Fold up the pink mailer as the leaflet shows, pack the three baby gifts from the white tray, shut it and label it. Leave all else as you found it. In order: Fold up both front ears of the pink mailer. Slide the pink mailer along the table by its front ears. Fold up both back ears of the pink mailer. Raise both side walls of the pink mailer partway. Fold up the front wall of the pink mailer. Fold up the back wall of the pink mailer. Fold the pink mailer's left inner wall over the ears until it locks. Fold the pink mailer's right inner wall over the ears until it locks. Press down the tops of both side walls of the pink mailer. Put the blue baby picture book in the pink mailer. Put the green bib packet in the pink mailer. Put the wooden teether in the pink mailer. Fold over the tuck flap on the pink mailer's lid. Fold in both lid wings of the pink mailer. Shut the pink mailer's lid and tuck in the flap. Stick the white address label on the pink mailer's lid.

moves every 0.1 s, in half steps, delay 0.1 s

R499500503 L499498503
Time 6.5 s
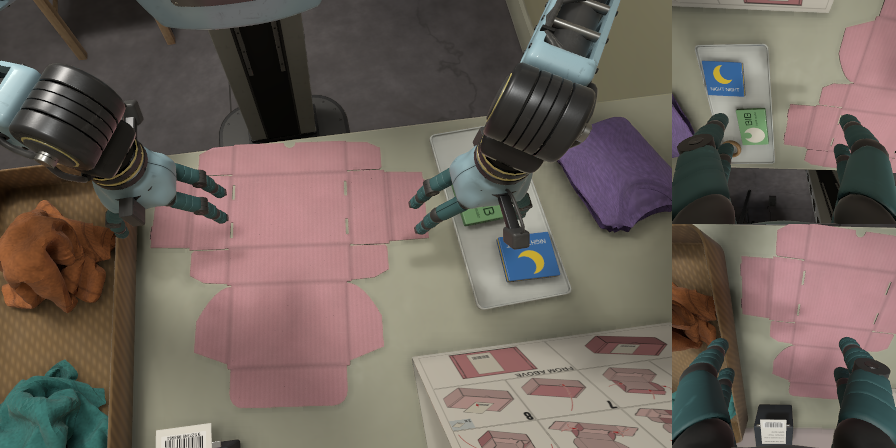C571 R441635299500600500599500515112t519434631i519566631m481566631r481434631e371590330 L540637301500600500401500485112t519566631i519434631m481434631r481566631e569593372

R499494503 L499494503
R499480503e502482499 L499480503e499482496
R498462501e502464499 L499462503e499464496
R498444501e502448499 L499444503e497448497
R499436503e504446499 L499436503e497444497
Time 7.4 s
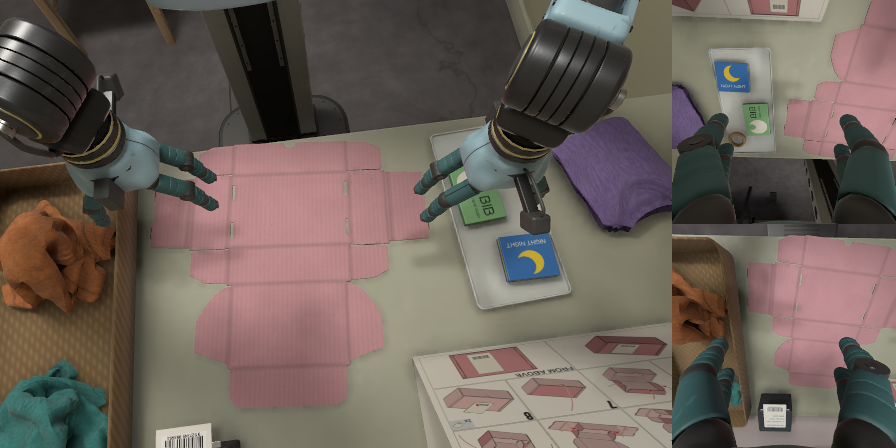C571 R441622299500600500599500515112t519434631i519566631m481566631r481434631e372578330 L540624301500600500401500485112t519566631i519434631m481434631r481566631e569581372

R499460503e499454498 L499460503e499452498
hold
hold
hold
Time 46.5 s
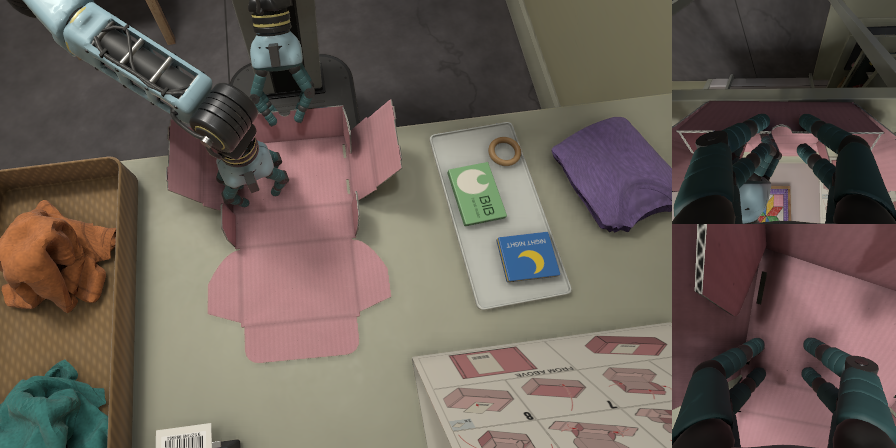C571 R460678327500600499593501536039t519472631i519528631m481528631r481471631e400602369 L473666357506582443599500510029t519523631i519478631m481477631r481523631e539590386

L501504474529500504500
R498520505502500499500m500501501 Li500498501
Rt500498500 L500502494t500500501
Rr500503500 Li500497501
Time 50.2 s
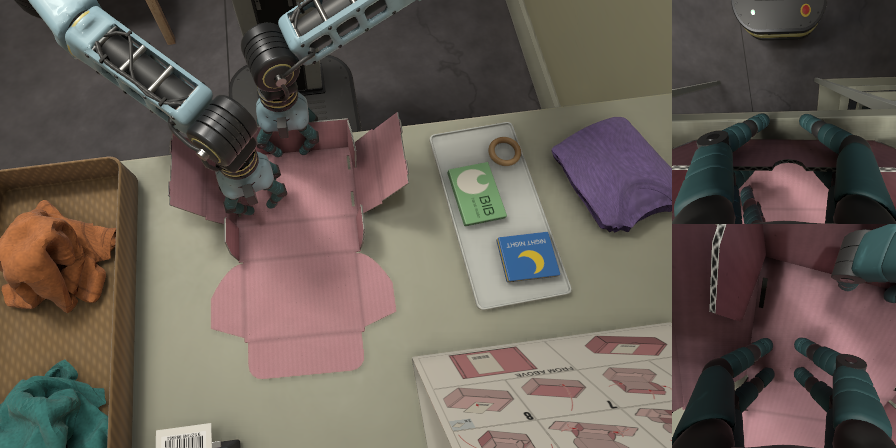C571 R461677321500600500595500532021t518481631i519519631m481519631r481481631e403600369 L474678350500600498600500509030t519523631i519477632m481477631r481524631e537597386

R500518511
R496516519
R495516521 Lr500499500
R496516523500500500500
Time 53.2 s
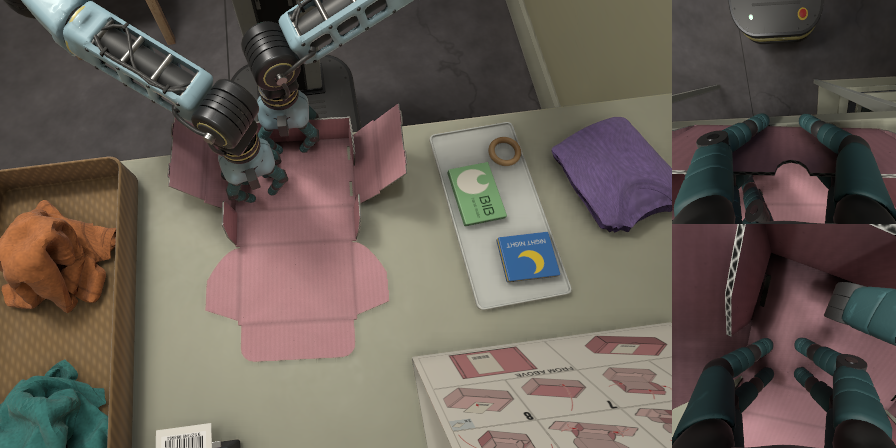C571 R460678328500600499594500535021t518481631i519519631m481519631r481481631e399601369 L474678352500600500600500507029t519523631i519477631m481477631r481523631e537597386

Rt501497501 L501518497
Rr500499500 Lr500500501
Ri500504501
hold
R496510500500512500500
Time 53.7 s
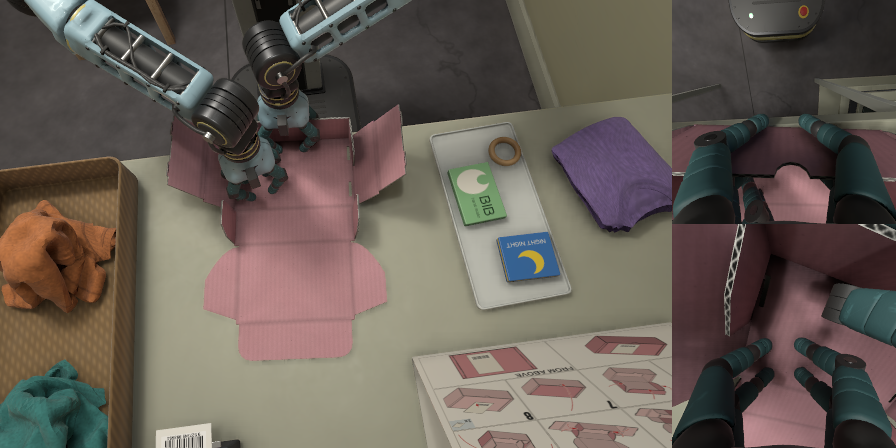C571 R460678329500600500594500535022t518480631i519518631m481519631r481481631e399601369 L474679352500600499600500506030t519523631i519477630m481477630r481523630e537598386

R492496497500526500500e491490499 Li500500501r500499502
R489484494499538498500t501498501 Lm500500502
R486470491499542498500
R479462491499538498500t500501499i500499499 Lr500500502
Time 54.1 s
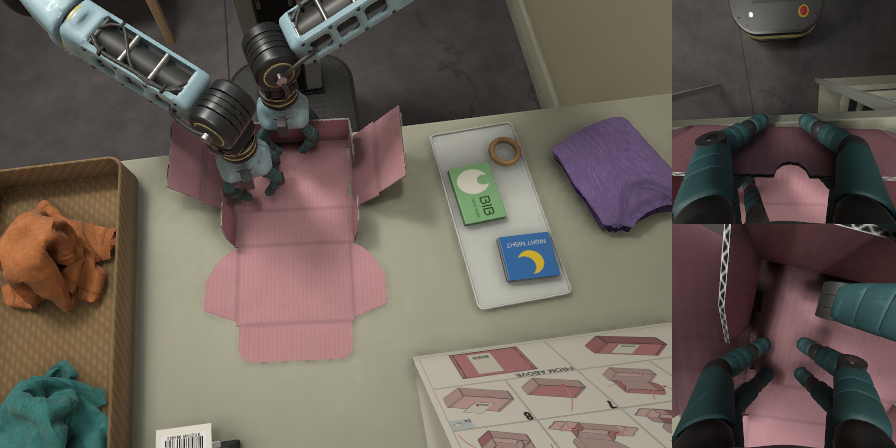C571 R459677328500600500598500521027t519479632i519522632m481519631r481481631e399601369 L474679351500600499600500506030t519523631i519476631m481477631r481523631e537598386

R472462494500530500500t500502499i500498499
R457468495500520500500i500497499 L503518503504500500500
R445472496
R451480495
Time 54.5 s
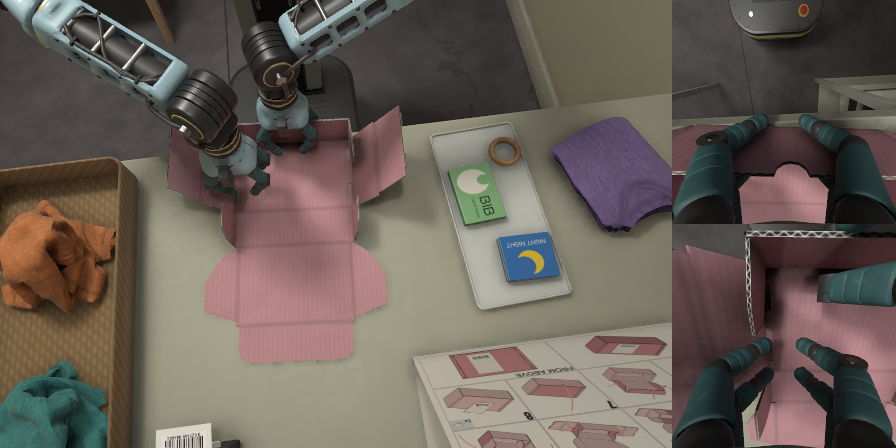C571 R454671327500600499600500505023t519480631i519520631m481519631r481481631e393597368 L474678351500600499600500507030t519523631i519476631m481477631r481523631e537598386

R470488499 L501518504i500501500
R489496500
hold
hold
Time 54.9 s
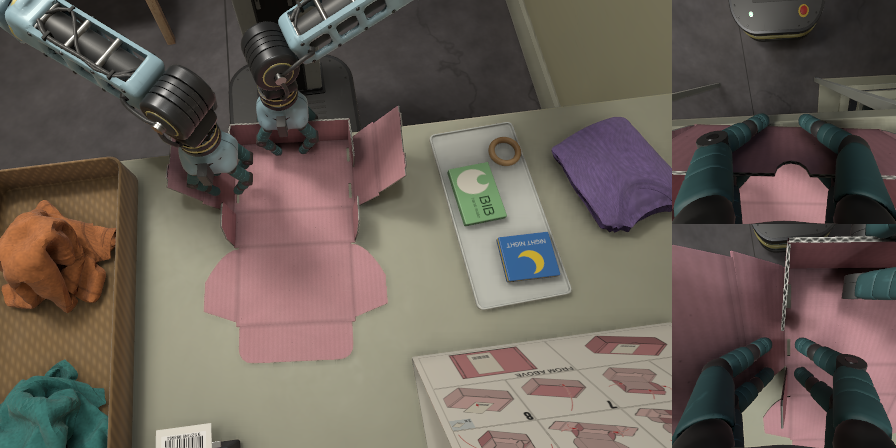C571 R449669327501600500600500504023t519480631i519519631m481519631r481481631e387596369 L474678351500600499600500507029t519523631i519477631m481477631r481523631e537598386

hold
hold
R501502497
Li500500499m500499500
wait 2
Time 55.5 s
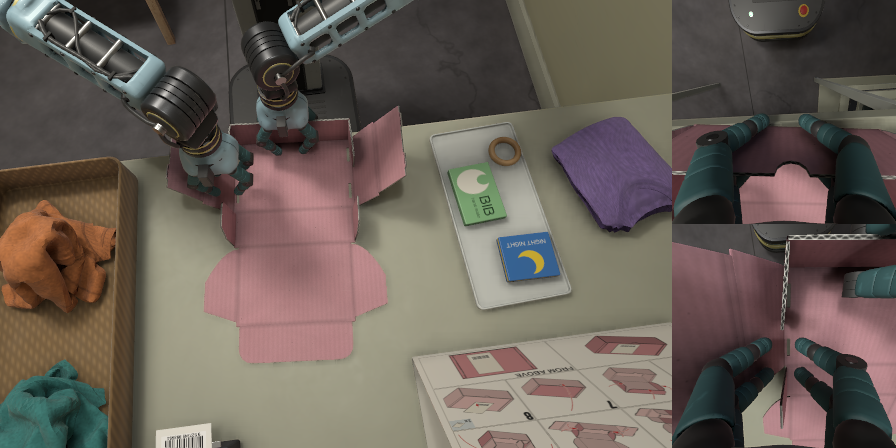C571 R449669326500600500600500504023t519480631i519519631m481519631r481481631e388596369 L474678351500600499600500507029t519523631i519477631m481477631r481523631e537598386

hold
R500502478 Lr500501501
R501502459 Lm500500501
R501502442 Li500500501
R501502437
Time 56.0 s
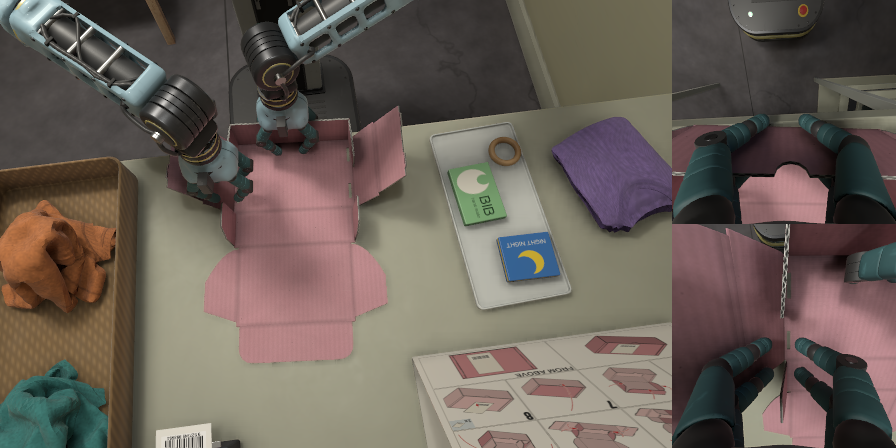C571 R449669322500600500600500504023t519480631i519519631m481519631r481481631e390596369 L474678351500600499600500507029t519523631i519477630m481477631r481523631e537598386

R501502435
R501500437
R502500456
R501500476
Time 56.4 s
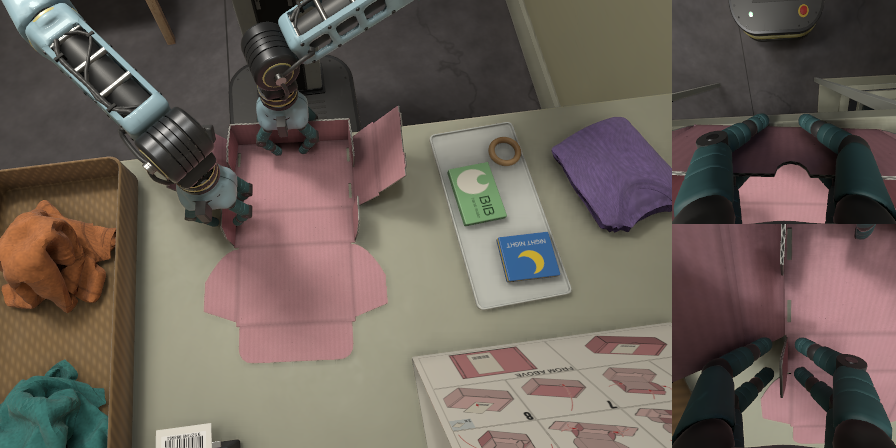C571 R449669312500600501600500504023t519480631i519519631m481519631r481481631e399598368 L474678351500600499600500507030t519523631i519477631m481477631r481523631e537598386

hold
hold
hold
Rm500493501r500507501
Rm500487496r500513496
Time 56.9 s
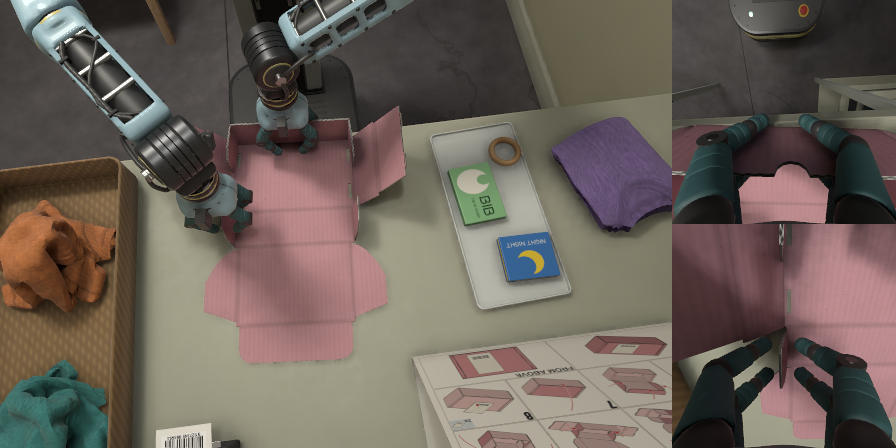C571 R449669310500600500600500504023t519480631i519519631m481519631r481481631e403599368 L474678351500600499600500507030t519523631i519477631m481477631r481523631e537598386

Rm500487496r500513496 Li500501499
Rm500487495r500513495
Rm500488494r500512494
Rm500488494r500512494
hold
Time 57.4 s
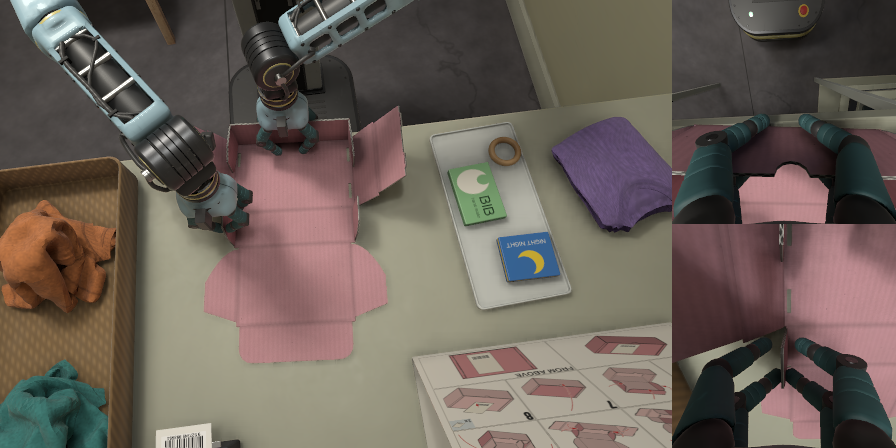C571 R449669310500600500600500504023t519480631i519519631m481507628r481493628e403599368 L474678351500600499600500506029t519523631i519477631m481477631r481523631e537598386

Li500499500
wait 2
R503492514e489488498 Li500499501
R506482526
R506478536
R503478540
R501484542
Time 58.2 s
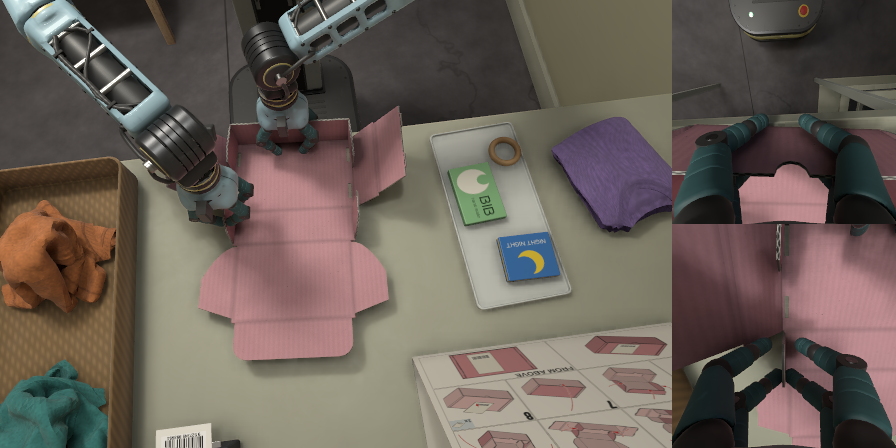C571 R450667313500600499600500504023t519480631i519519631m481507628r481493628e399596368 L474678351500600499600500506030t519523631i519476631m481477631r481523631e537597386

R500486545 Lr500501502
R501492547
R501498547
R501504547 Li500501500
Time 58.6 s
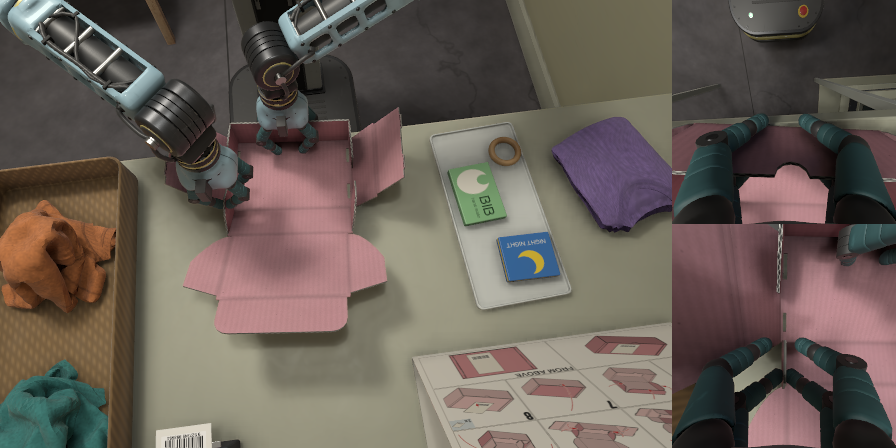C571 R450665320500600499600500504023t519480631i519519631m481507628r481493628e392595368 L474678351500600499600500506030t519523631i519476631m481477631r481523631e537597386

R501510547
R500516545e478500504 L503518501r500502501
R500522543e486500501
R500528539e488502502
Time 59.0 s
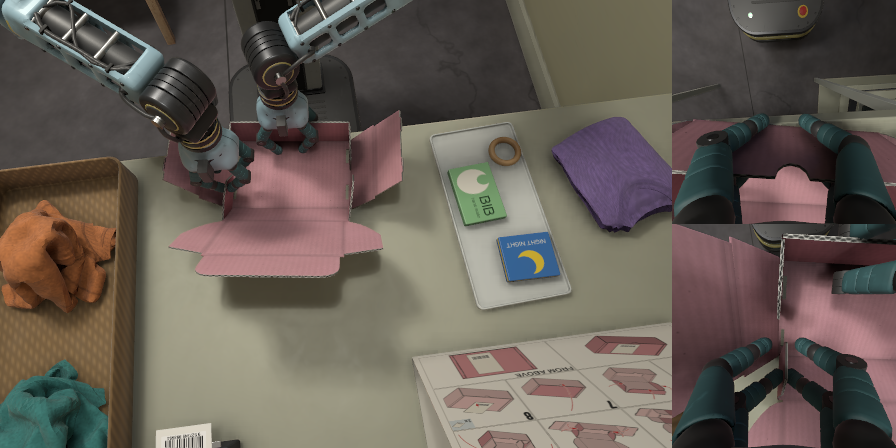C571 R450666327500600499600500504023t519480631i519519631m481507628r481493628e387594369 L474678351500600499600500506029t519523631i519477631m481478631r481522631e537597386

R499530535e492510501 Li500500499
R499526524 Lm500498501r500503502
hold
hold
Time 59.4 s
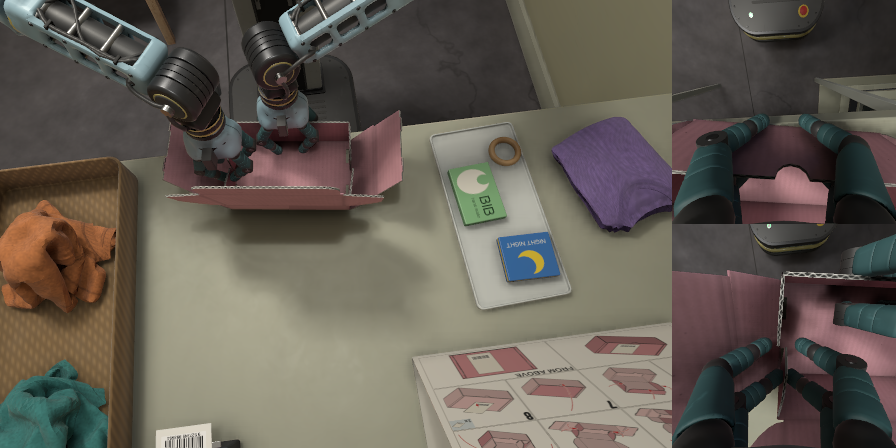C571 R449669333500600499600500504023t519480631i519519631m481507628r481493628e385595369 L474678351500600499600500506029t519523631i519477631m481478631r481522631e537598386

hold
hold
R497510503503506501500 Lr500504502
R494514507503510501500 Li500499501
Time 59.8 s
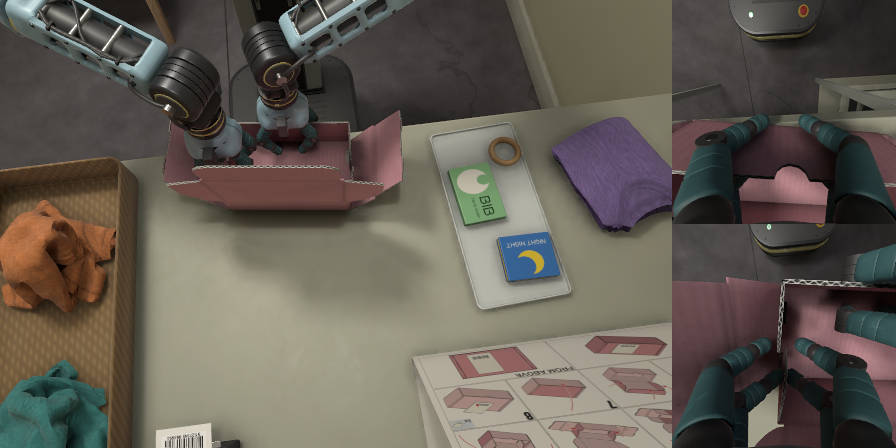C571 R449670334500600499600500504023t519480631i519519631m481507628r481493628e385595369 L474678351500600499600500506029t519523631i519477630m481477631r481522631e537598386

hold
R495510504
Lr500505502
hold
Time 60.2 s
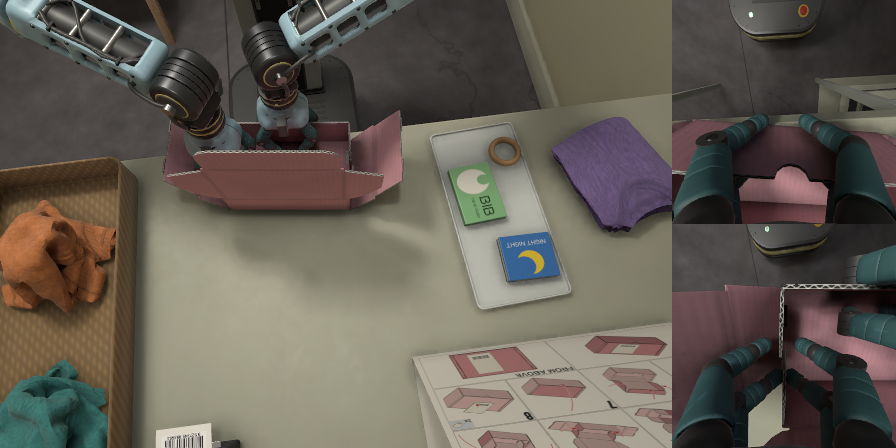C571 R449671334500600499600500500023t519480631i519519631m481507628r481493628e384595370 L474678351500600499600500506030t519523631i519477631m481477631r481522631e537598386

Lm500498502
hold
Rt499514498i500489497m500488494r500512494 Lr500505502
Rt499520493i500487496 Lm500497501r500505502
R499506498t500519493i500487496
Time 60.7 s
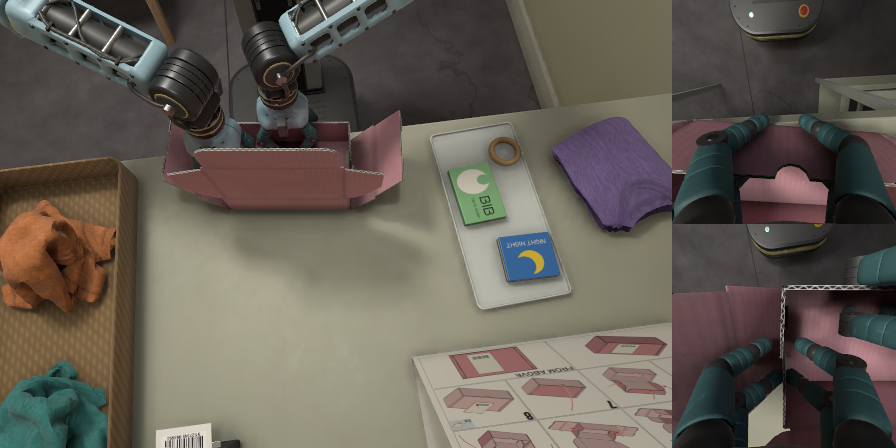C571 R449671335500600499600500500018t519483631i519517631m481507628r481493628e384595370 L474678351500600499600500506030t519523631i519477631m481478631r481523631e537598386

Rt500518491i500488495
Rt500518490i500488495
Rt500519487i500487494 Lm500496501r500506502
Rt500519486r500511494 Li500500499
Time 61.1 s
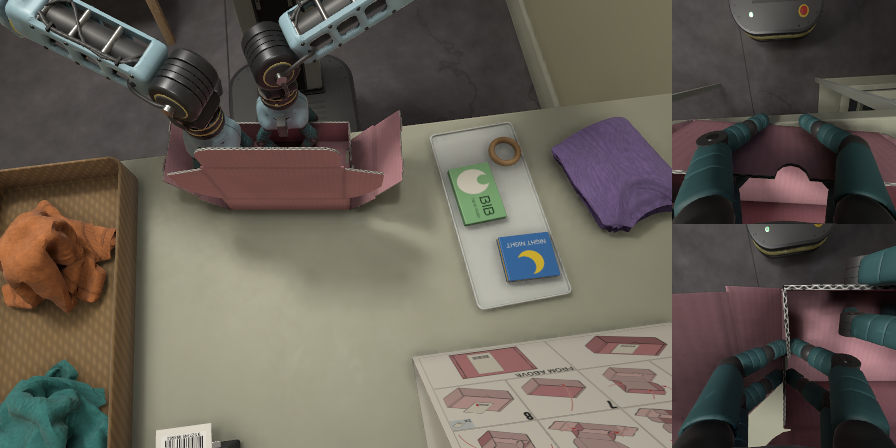C571 R448671334500600499600500500000t518498627i519512629m481507628r481493628e384595370 L474678351500600499600500506030t519523631i519477631m481478631r481522631e537598386

Rm500489494
R500506500500502500500
hold
hold
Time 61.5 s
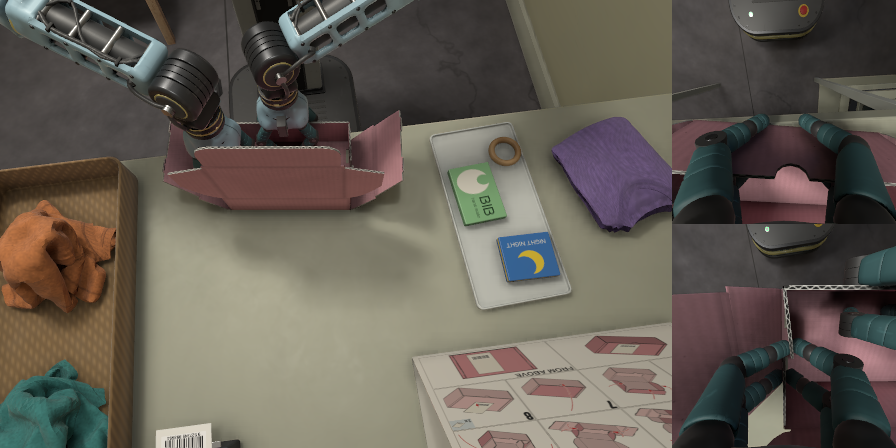C571 R448671334500600499600500500000t518501625i519514630m481507628r481493627e384595370 L474678351500600499600500506029t519523631i519477631m481477631r481522631e537598386

Lr500507502
hold
Li500499501
Lt500502500i500497501m500494502r500510502
R499510498 Li500496501m500493502
R499514498 L503510503t500502500r500511502
L507476502504504500500m500492501e504480499
L510436498504508499500r500512502
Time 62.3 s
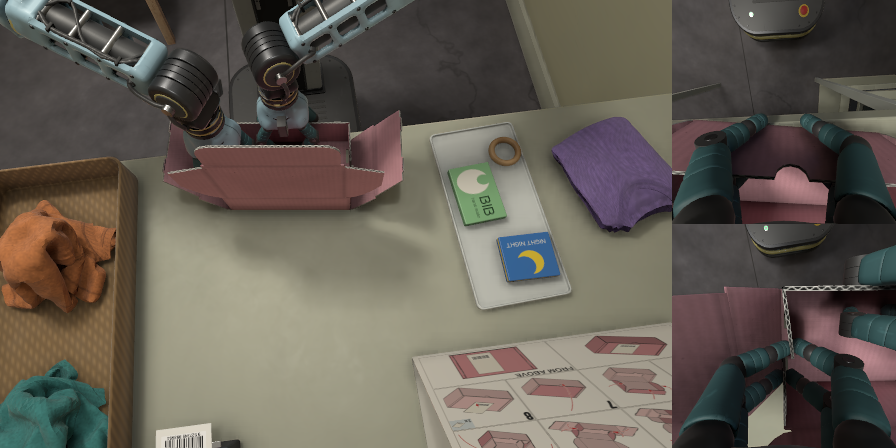C571 R449672334501600499600499499000t518501625i519514630m481507628r481493627e384596370 L474678351500600499600500506033t519524631i519475631m481477631r481522631e537598386

L515400494502512499500m500496500r500506501
L522388491500510500500i500501499m500502499r500496499
L545400483498508501500m500504499r500493498
L568416471497504499500i500501500
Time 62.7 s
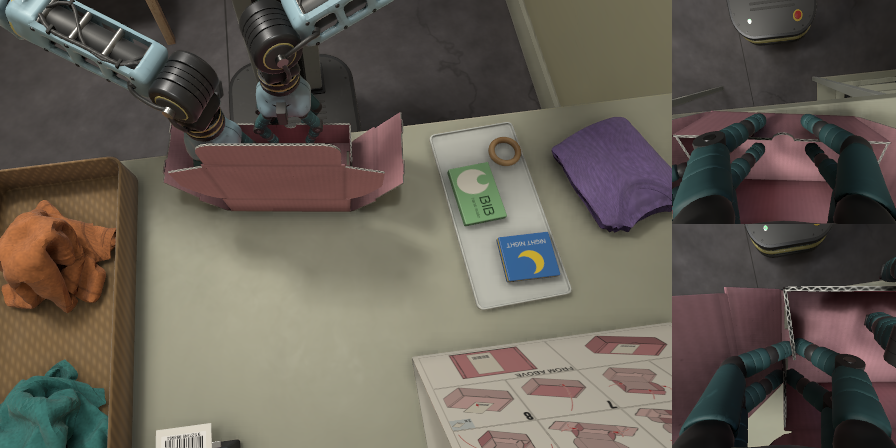C571 R449672334501600499600499499000t518502624i519515630m481507627r481494627e384595370 L476666350500600500600500501035t519525631i519474631m481471632r481532633e541591387

L588430462496502500500r500496499
L597440458493500498500e559468531
L602444458493500498500m500501500e558474533
L605450461493500498500e554474535
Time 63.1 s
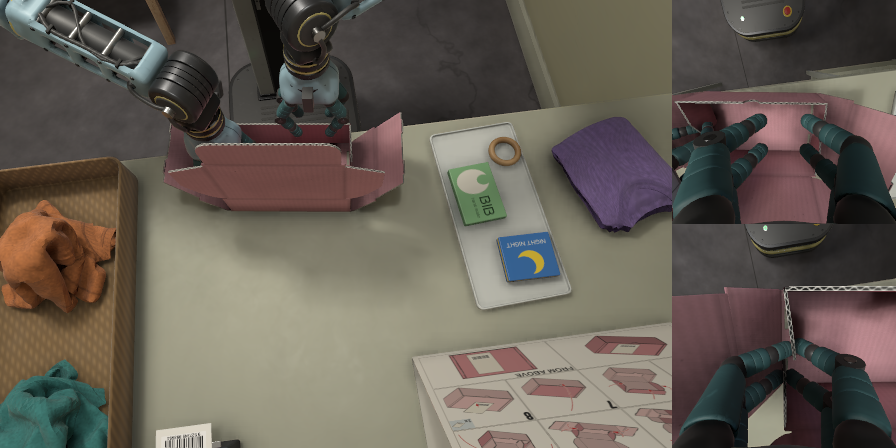C571 R449672334501600499600499499000t518503624i519516630m481507627r481494627e384595370 L489653345499600497600501499034t519525631i519475631m481474631r481526631e550585391

L611464470
L614478479497500499500
L620492488
L622500493
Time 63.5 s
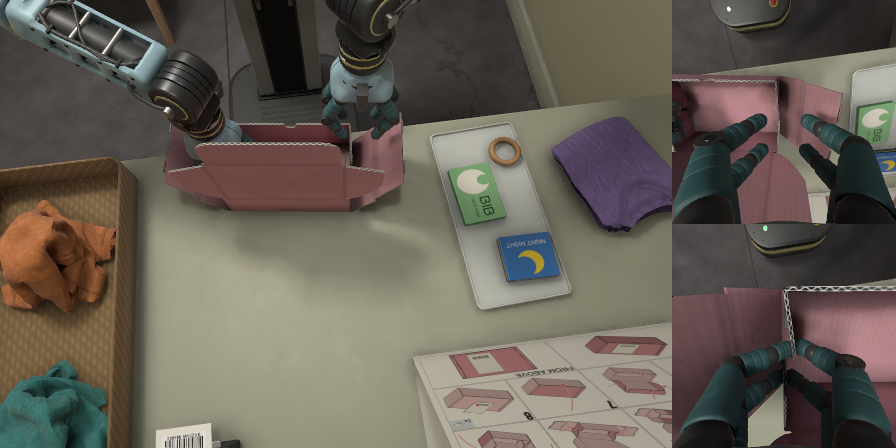C571 R449672334501600499600499499000t518503624i519516630m481507627r481494627e384595370 L507646340500600494600500499034t519525631i519475631m481475631r481525631e560582398

L623506495
L617506498e544504547
L583504498e527498530
L545502500
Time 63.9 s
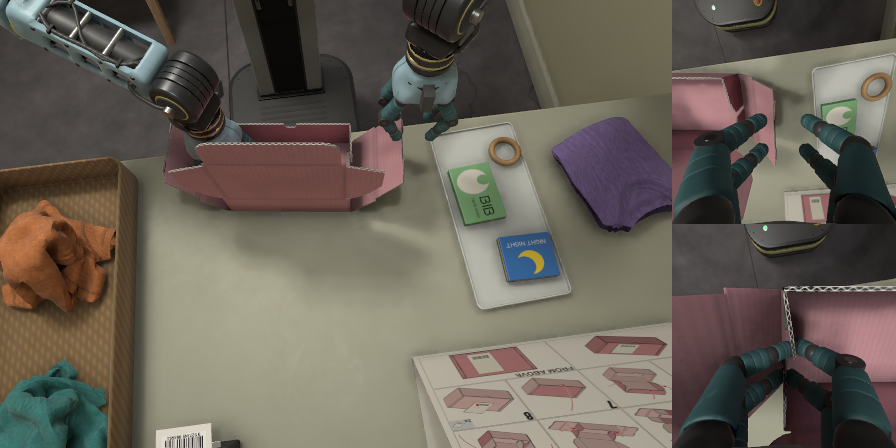C571 R449672334501600499600499499000t518503624i519516630m481507627r481494627e384595370 L528646339499600494600501499034t519525631i519475631m481475631r481525631e569583407

hold
R496510501
hold
hold
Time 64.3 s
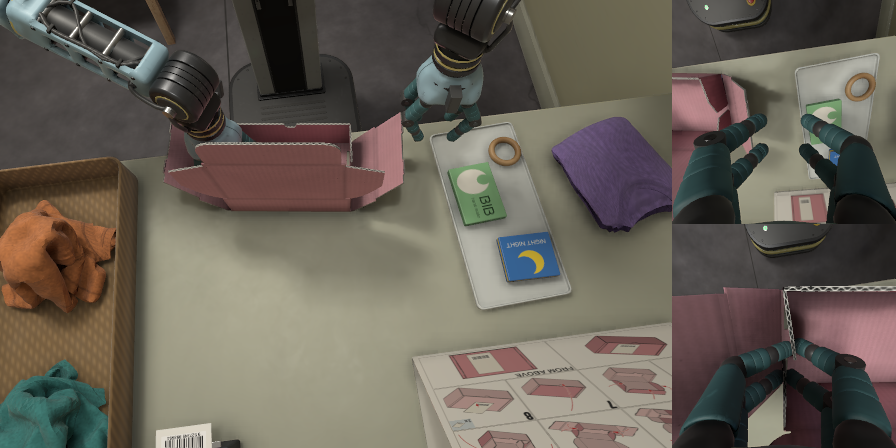C571 R449672334501600499600499499000t518503624i519516630m481507627r481494627e384595370 L534647339500600494600500499034t519525631i519475631m481475631r481525631e571583409

hold
hold
L496500500
hold
hold
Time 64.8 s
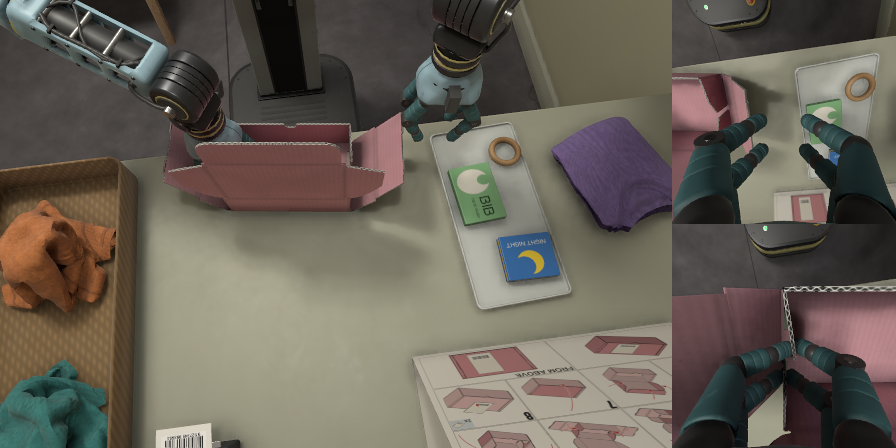C571 R449672334501600499600499499000t518503624i519516630m481507627r481494627e384595370 L534647339500600494600500499034t519525631i519475631m481475631r481525631e571583409

hold
hold
L501524497500502500500
L504550494
L504568494
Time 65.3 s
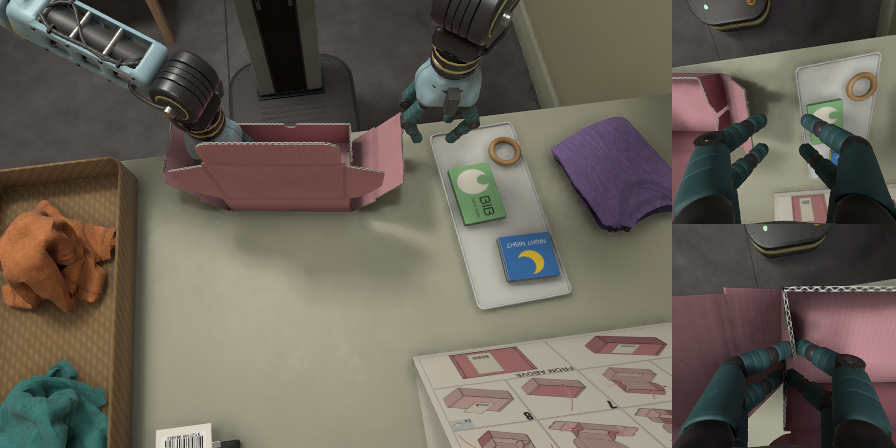C571 R449672334501600499600499499000t518503624i519516630m481507627r481494627e384595370 L534648338500600494600500499034t519525631i519475631m481475631r481525631e571583408

L499564496499502503500
L475532501499502509500
L448498503499502520500
L427476505501502525500
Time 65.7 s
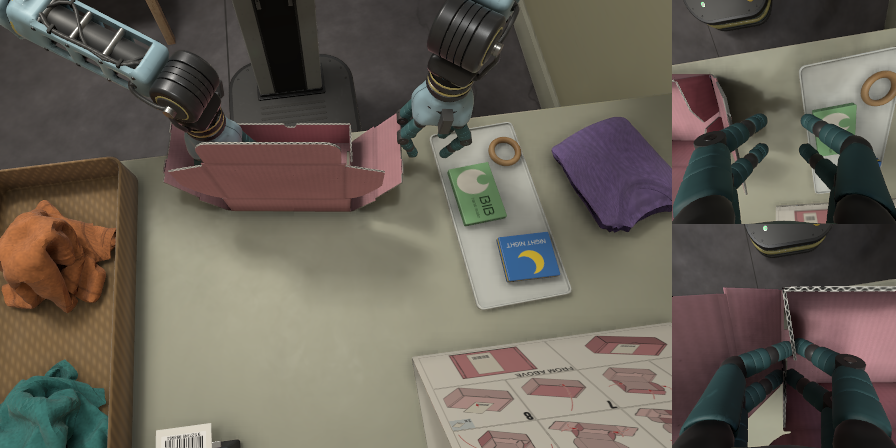C571 R449672334501600499600499499000t518503624i519516630m481507627r481494627e384595370 L532657338497600494600503497034t519525631i519475631m481475631r481525631e570587407

L418472504501502530500
L415478503502502532500e491500488
L418488504501502530500e489504489
L429500504500500523500
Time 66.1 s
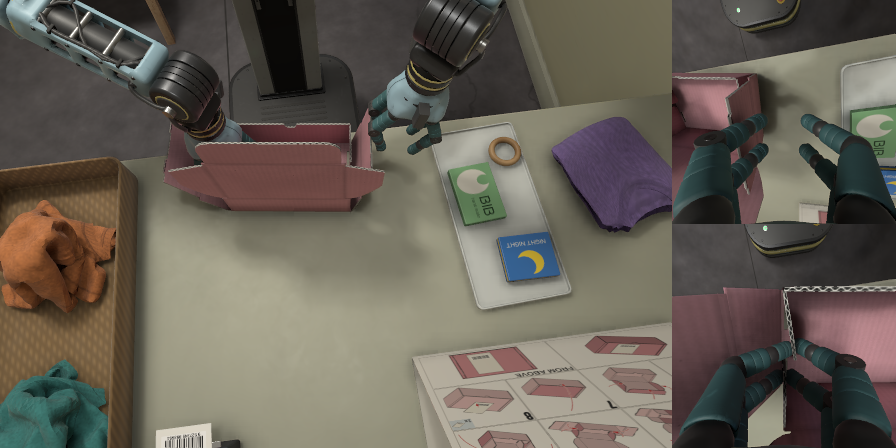C571 R449672334501600499600499499000t518503624i519516630m481507627r481494627e384595370 L519653338480598494598519496033t519525631i519475631m481475631r481525631e569588406

L443510503501500514500
L458520503
L471528503
L477534502
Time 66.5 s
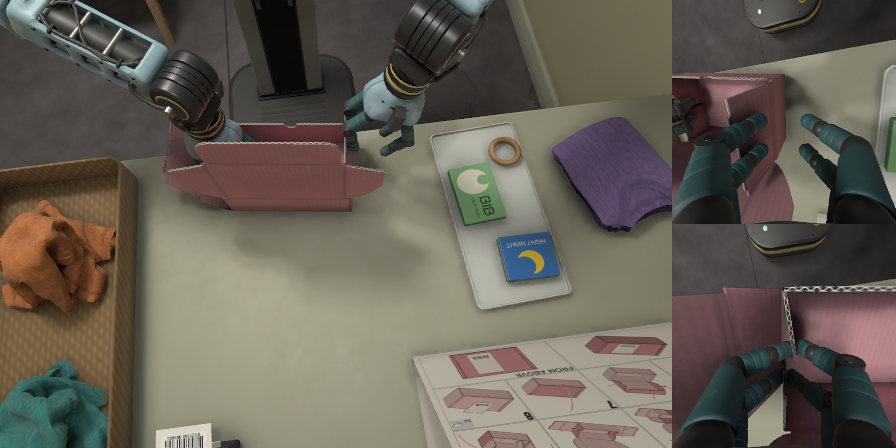C571 R449672334501600499600499499000t518503624i519516630m481507627r481494627e384595370 L509655338472596495596527496033t519525631i519475631m481475631r481525631e567589404

L482536503499500498500
L477534502500500494500i500499500
L473532502498500488500i500498500
L465530503498500484500i500497500
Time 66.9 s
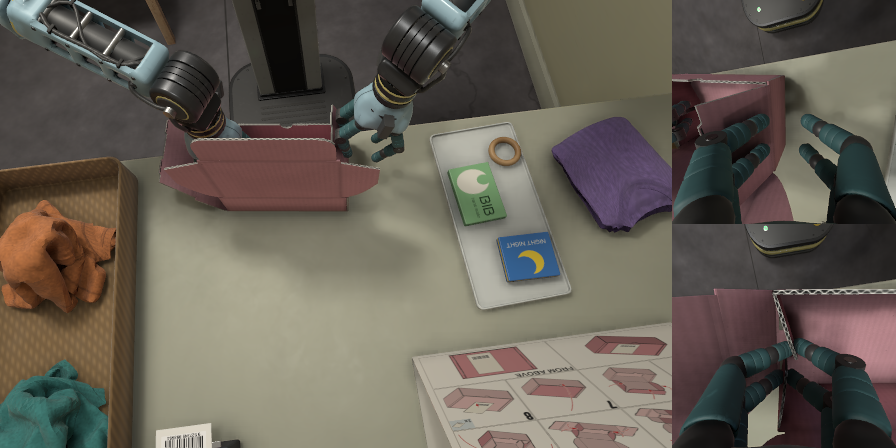C571 R449672334501600499600499499000t518503624i519516630m481507627r481493627e384595370 L506661338474596495596526496031t519525631i519478630m481477630r481525631e565591402

L461530504498498479500i500495501m500497501
L459530505500498477500i500493502m500494502
L463536504501498474500i500489503m500491503
L471544503499498475500i500486504m500488503
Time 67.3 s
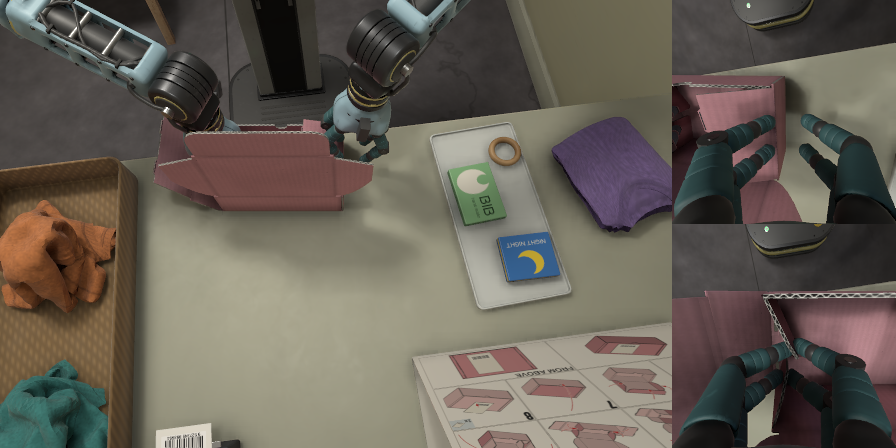C571 R448672335500600500600500499000t518502624i519516630m481507627r481493627e384596370 L501663338484599494599516497024t519525631i519485627m481484628r481525631e560591398

Rr500512494 L482558503500500477500i500481506m500484505
L490572502501500480500i500476508m500479507
L497580503502500482500i500470511m500474509e464518480
R502504493 L502504493501500502500t500499500i500467512m500470510r500499500
